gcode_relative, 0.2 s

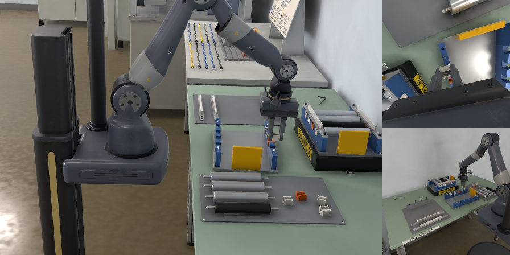R 512 18 95, 0 -1 -100, -100 6 0, 22. Base. Camera 181 -1448 756, 4 92 -40, 100 -3 4

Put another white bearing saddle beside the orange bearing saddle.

G91 G1 X-2.3 Y5.3 Z-12.5 A0.2 B-0.3 C-0.6 S0.3
